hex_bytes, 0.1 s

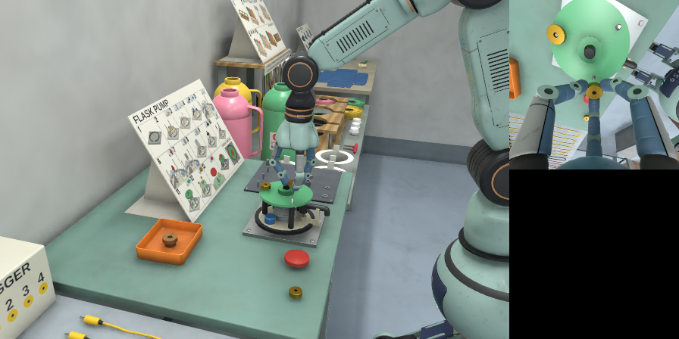R 95 430 887, -1 100 0, 91 1 -41, 20, tips 0 -18 146, 17 8 146, -15 9 145. Base. Camera 568, 1 41 91, 100 -1 0

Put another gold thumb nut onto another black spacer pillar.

800800800800800800F548008008007F380C803800800800800800800
